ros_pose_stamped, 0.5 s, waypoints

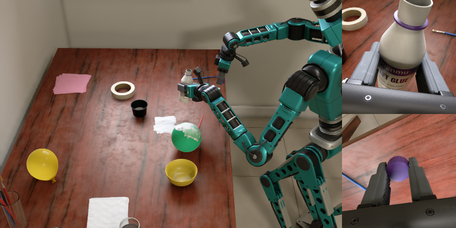R 520 127 844, 14 11 -98, -53 85 2, 29. L 540 326 892, 90 -21 -38, -29 -94 -18, 51. Camera -654 1471 2075, 58 -52 -63, -67 -74 -2
right_pose: {position: {x: 0.5202, y: 0.1273, z: 0.8440}, orientation: {x: -0.273, y: 0.958, z: 0.033, w: 0.085}}
right_gripper: {position: 0.0292}
left_pose: {position: {x: 0.5399, y: 0.3256, z: 0.8925}, orientation: {x: 0.812, y: -0.174, z: 0.557, w: 0.010}}
left_gripper: {position: 0.0510}

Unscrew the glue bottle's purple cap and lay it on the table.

right_pose: {position: {x: 0.5252, y: 0.1310, z: 0.7781}, orientation: {x: -0.273, y: 0.957, z: 0.038, w: 0.096}}
right_gripper: {position: 0.0142}
left_pose: {position: {x: 0.5941, y: 0.4335, z: 0.8935}, orientation: {x: 0.817, y: -0.144, z: 0.554, w: -0.067}}
left_gripper: {position: 0.0280}
